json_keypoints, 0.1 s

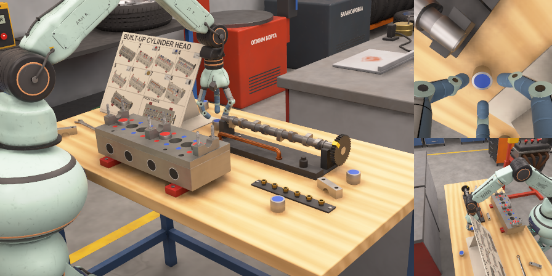R 551 -84 56, 0 0 -100, -17 98 0, 44, tips 0 -30 146, 27 15 146, -26 15 147. Base. Camera -647 -1248 655, 65 66 -38, 69 -72 -6
{"arm": {"points": [550.7, -84.3, 176.0, 556.5, -115.6, 55.9, 545.4, -52.3, 56.1], "thumb": [0.0, -30.2, 146.2], "index": [26.5, 15.3, 146.5], "middle": [-25.7, 14.7, 146.7]}, "base": [0.0, 0.0, 0.000]}

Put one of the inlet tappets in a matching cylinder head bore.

{"arm": {"points": [549.8, -85.3, 157.0, 556.3, -116.2, 36.9, 545.7, -53.1, 37.1], "thumb": [0.0, -29.7, 146.1], "index": [26.7, 15.2, 146.5], "middle": [-25.3, 15.2, 145.9]}}
